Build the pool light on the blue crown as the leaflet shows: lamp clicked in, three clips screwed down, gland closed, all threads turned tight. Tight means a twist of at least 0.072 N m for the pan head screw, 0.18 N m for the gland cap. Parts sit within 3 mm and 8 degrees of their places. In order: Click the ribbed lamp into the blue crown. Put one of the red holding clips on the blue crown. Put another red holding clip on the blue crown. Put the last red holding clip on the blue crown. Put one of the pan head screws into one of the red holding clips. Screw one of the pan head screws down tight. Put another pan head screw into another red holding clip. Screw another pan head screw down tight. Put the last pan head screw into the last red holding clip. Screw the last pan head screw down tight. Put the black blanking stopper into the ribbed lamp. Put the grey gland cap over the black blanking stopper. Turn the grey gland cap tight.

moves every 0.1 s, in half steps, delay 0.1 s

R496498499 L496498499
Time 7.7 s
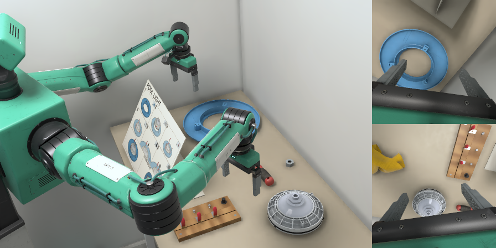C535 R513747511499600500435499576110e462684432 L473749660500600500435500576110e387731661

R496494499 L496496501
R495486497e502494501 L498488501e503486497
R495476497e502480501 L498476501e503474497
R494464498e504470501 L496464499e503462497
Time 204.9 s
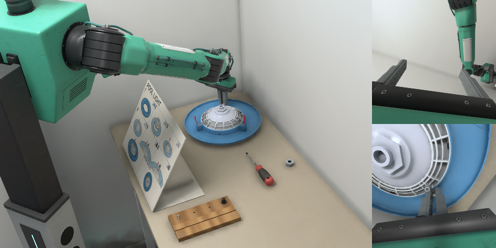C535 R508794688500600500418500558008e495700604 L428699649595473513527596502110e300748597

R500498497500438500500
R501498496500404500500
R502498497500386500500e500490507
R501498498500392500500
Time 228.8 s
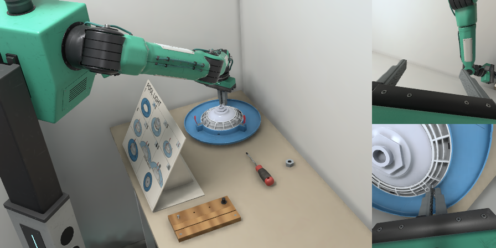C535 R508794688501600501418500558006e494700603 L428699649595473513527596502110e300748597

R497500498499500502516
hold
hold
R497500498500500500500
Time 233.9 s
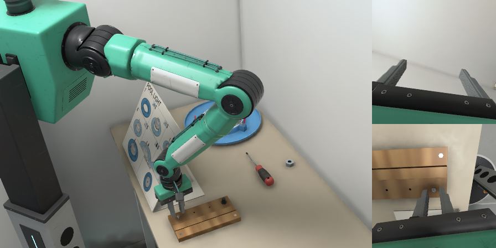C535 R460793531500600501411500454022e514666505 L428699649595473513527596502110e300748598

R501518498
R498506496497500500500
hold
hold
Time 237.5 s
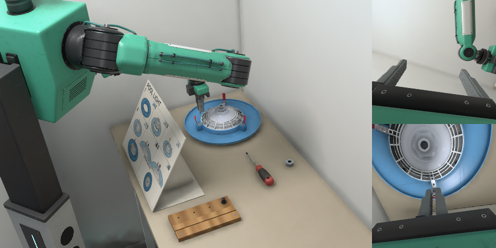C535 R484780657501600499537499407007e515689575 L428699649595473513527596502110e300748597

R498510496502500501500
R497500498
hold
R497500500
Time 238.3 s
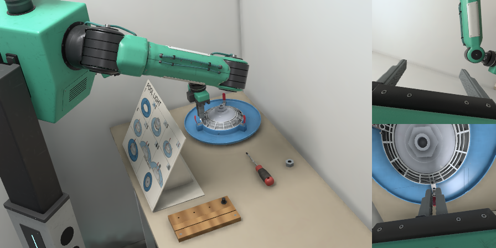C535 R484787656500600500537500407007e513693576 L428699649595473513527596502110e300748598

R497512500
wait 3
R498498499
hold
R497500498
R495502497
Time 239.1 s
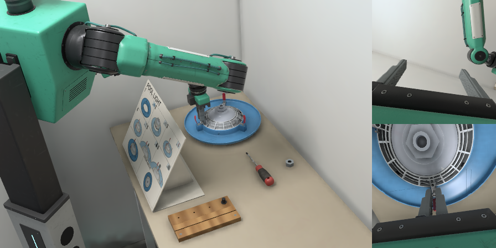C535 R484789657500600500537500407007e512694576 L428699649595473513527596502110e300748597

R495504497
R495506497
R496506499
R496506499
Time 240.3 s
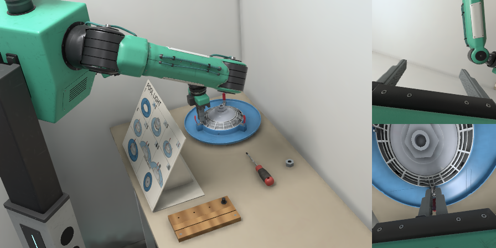C535 R484790656500600500537500407007e512695576 L428699649595473513527596502110e300748598

R497498500
R497500500
R496504499
R494506498
R494506498
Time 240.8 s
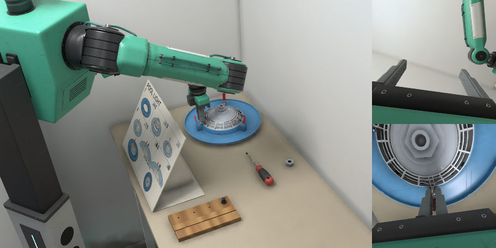C535 R484790656500600500537500407007e512695576 L428699649595473513527596502110e300748598

R497506498
R497506498
hold
hold
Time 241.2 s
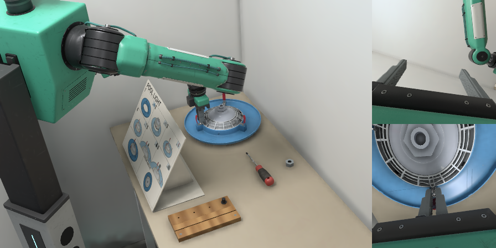C535 R483791656500600500537500407007e511695577 L428699648595473513527596502110e300748598

R498496499
R500488500
R502488501
R498492499
hold
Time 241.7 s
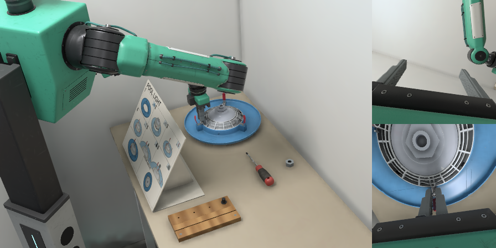C535 R484789656500600500537500407007e512695576 L428699649595473513527596502110e300748598

hold
R497500500
R496502499
R494502498
R494502498
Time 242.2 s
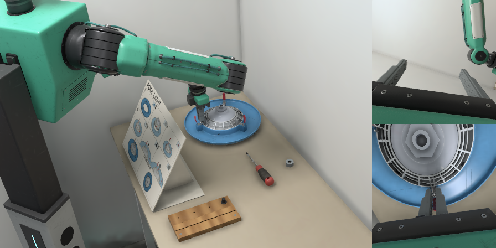C535 R483790656500600500537500407007e512695576 L428699649595473513527596502110e300748597

R494504498
R495504497
R497504498
R498506499
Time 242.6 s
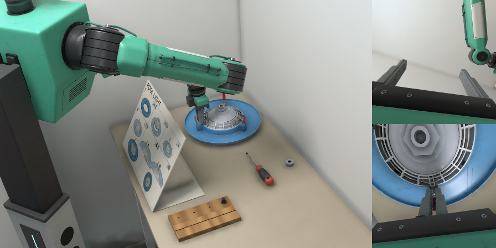C535 R483791656500600500537500407007e511695576 L428699649595473513527596502110e300748597

hold
hold
hold
R498502499
R498500499
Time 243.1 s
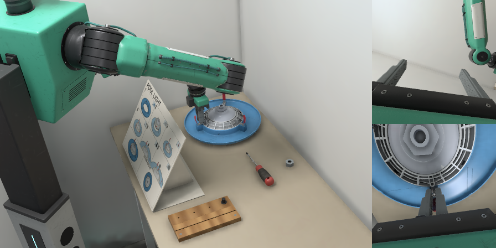C535 R483791656500600500537500407007e511695577 L428699649595473513527596502110e300748598

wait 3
R498502499
R498504499
R498506499
hold
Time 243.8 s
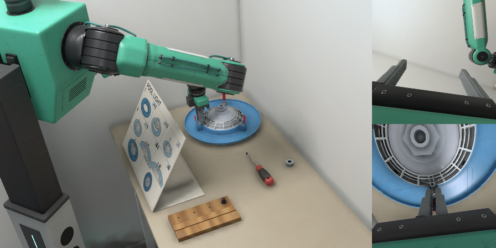C535 R483791656500600500537500407007e511695577 L428699648595473513527596502110e300748598

hold
R498502499
R498500499
R500498500
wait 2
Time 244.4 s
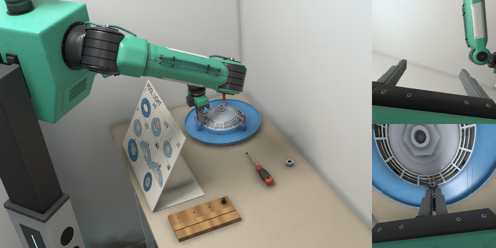C535 R483791656500600500537500407007e511695577 L428699649595473513527596502110e300748598

R498498499
hold
hold
R498498499
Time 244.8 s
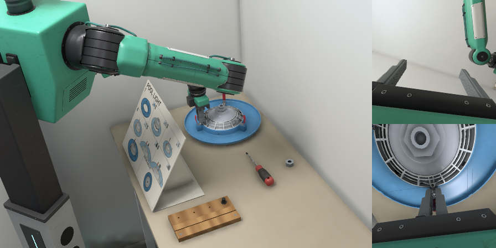C535 R483791656500600500537500407007e511695577 L428699649595473513527596502110e300748597

hold
R500498497
hold
hold
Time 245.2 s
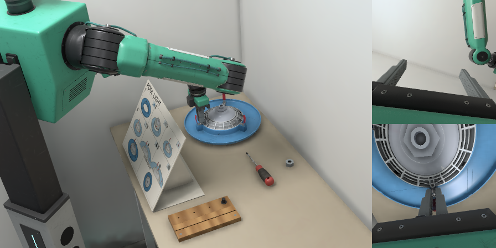C535 R483791656500600500537500407007e511695576 L428699649595473513527596502110e300748597

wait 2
R497498500
R497500500
R497502500e500496507
R498502499
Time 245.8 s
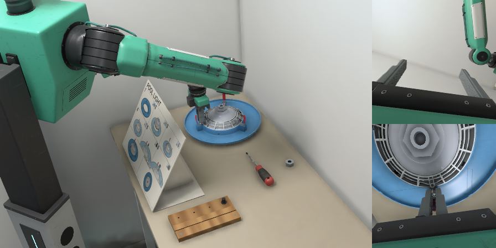C535 R483791656500600500537500407007e511695576 L428699649595473513527596502110e300748598

R498502499
hold
hold
hold
R497500500500488500500
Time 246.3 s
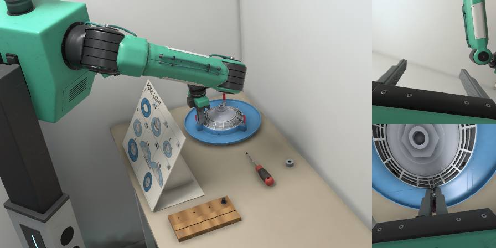C535 R483792656500600500537500407007e511695577 L428699649595473513527596502110e300748597

R497502500500474500500
R497504500500468500500
R497504500501470498500
R497504500500470497500
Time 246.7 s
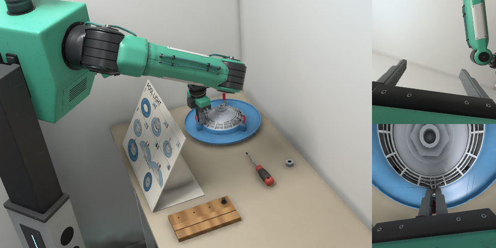C535 R483793656500600500551500414007e511695578 L428699649595473513527596502110e300748597

R496504499498468499500
R497504500500468500500
R496504499500472500500
R497504500500482500500
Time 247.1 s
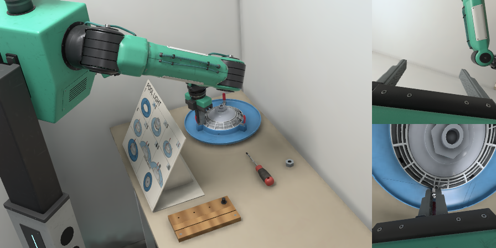C535 R483794656500600500569500428007e511694579 L428699649595473513527596502110e300748597

R498504499500498500500
R498504499500534500500
R500504497500568500500
R498504496503584500500
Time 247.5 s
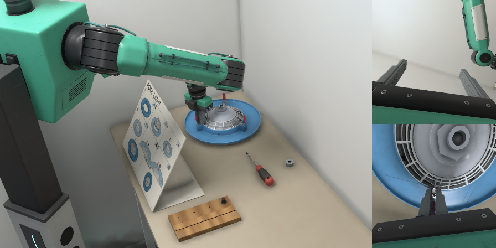C535 R483794656500600500568500426008e511695579 L428699648595473513527596502110e300748598

R498504496503588500500e496514492
R498504496500588500500
R497504498500582500500
R497504498500554500500
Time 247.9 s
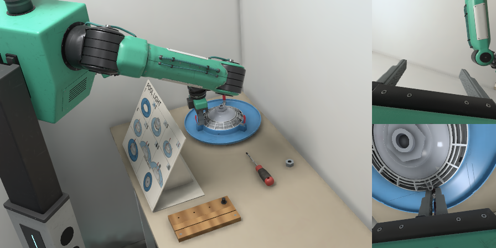C535 R483794656500600500514500401008e510697577 L428699648595473513527596502110e300748598

hold
hold
hold
R497504500500492500510
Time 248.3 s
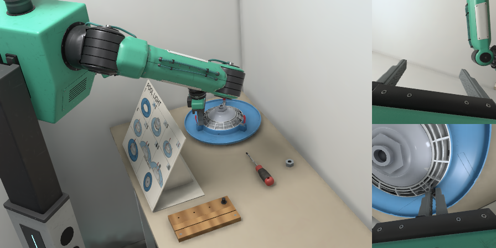C535 R483794656500600500491500400007e510699576 L428699648595473513527596502110e300748598

R497504500500474500505
R496502502500438500500
R496496502500406500500
R496494499500388500500
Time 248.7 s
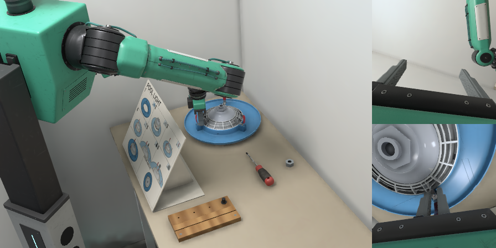C535 R483794656500600500513500401012e510698577 L428699649595473513527596502110e300748597

R496494499500392500500e507476517
R496502499500430500500
R498508499500474500500
R498506499
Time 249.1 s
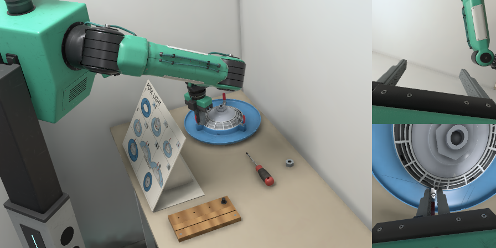C535 R483794656500600500573500432013e511694580 L428699649595473513527596502110e300748597

hold
hold
R497498500
R497492500
hold
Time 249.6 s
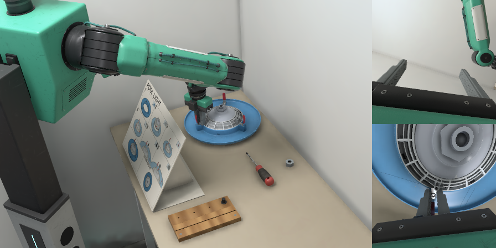C535 R483794657500600500575500433013e511694580 L428699649595473513527596502110e300748597

R497492500500500500500
hold
hold
R498498499500514500495
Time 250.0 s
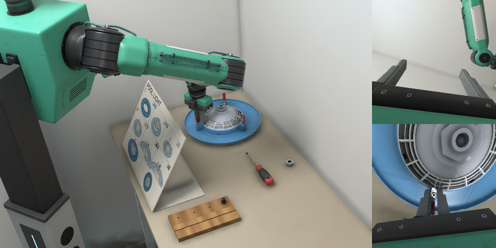C535 R483793657500600500575500433012e511694580 L428699649595473513527596502110e300748597

R498498499501532498500
R498498496501566498500
R499498494500594500500
R499498494500608500497
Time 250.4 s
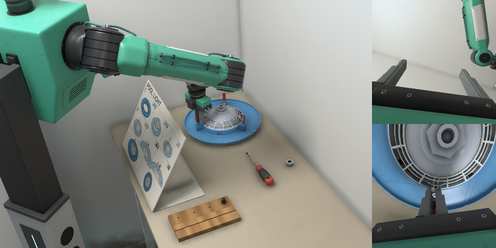C535 R483793657500600500556500417008e511695579 L428699649595473513527596502110e300748597

R498498496501606498500
R498498496501568498500e495510497
R497498498500526500500
hold
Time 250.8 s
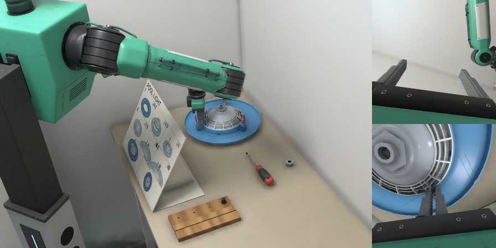C535 R483793656500600500492500400007e510699576 L428699649595473513527596502110e300748597

hold
R497498500500488500506
R497498500500472500500
R497498500500438500500
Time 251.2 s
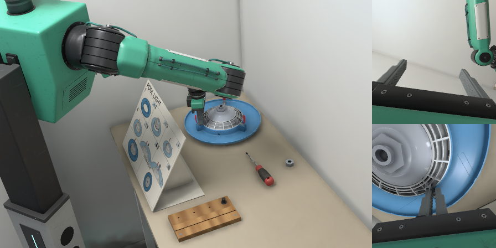C535 R483793656500600500493500400009e510698576 L428699649595473513527596502110e300748597

R496498502499406502500
R496498502497388500500
R496498502500392500500e505478521
R496498502500430500500
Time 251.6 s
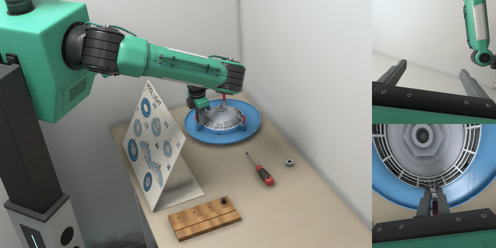C535 R483793657500600499550499413013e510696578 L428699649595473513527596502110e300748597

R497498500
R497498498500496500500
hold
R498498499500504500494
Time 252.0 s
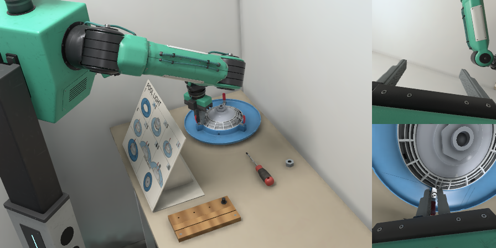C535 R483794657500600499574499433013e511694580 L428699649595473513527596502110e300748597

R497498500500514500500
R498498499500532500500
R498498499501564498500
R500498497501594498500
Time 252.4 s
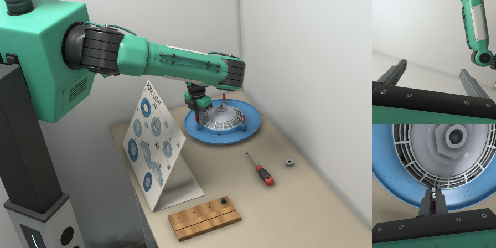C535 R483793657500600499566500425008e511694579 L428699649595473513527596502110e300748597

R500498497501608498500
R498498496501606498500
R498498496501568498500
hold
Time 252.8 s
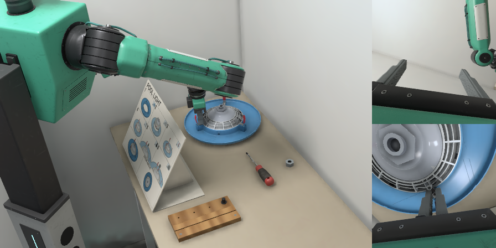C535 R483793656500600500500500400007e510699576 L428699649595473513527596502110e300748597

R498498499500504500500
hold
R498498499500498500505
R498498499500488500500
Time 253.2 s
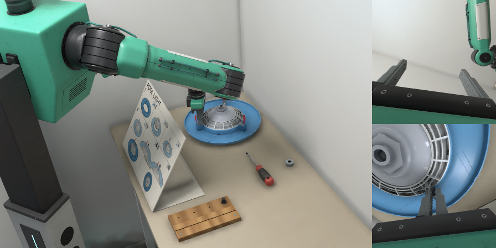C535 R483793656500600500489500401007e509699575 L428699649595473513527596502110e300748598

R498500499500474500500e503490510
R499498502500438500500
R498496503499404502500
R496496502497388500500
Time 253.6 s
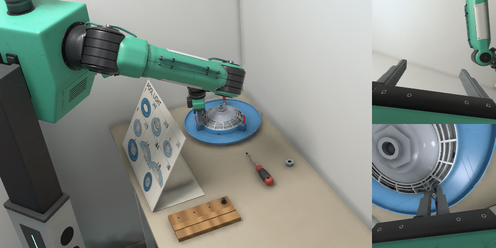C535 R483794656500600500512500401012e510697577 L428699649595473513527596502110e300748597

R494498501500392500500
R496498502500430500500
hold
R498498499500496500500
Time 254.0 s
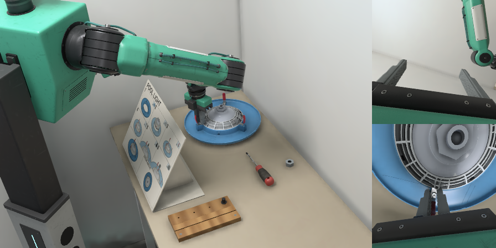C535 R483794657500600500573500432012e511694579 L428699649595473513527596502110e300748597

R497498498
R497498498500502500495
R498498499500514500500
R498498499500532500500
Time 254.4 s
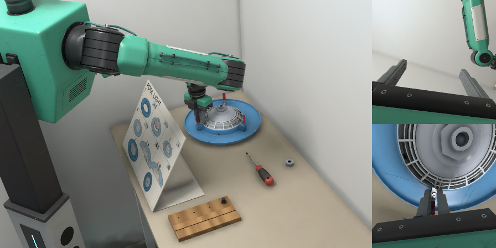C535 R483793657500600500574500433009e511694579 L428699649595473513527596502110e300748597

R500498497501564498500e498506496
R500498497501594498497
R500498497501610498500
R498498496501606498500
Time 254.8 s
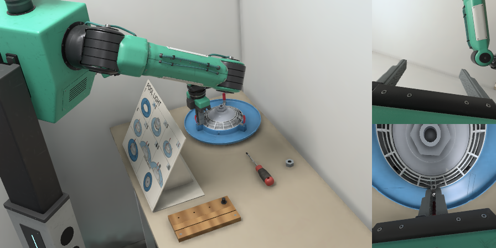C535 R483793656500600500539500408007e510696578 L428699649595473513527596502110e300748598

R498498496501568498500
R498498499500526500500
R498498499
hold
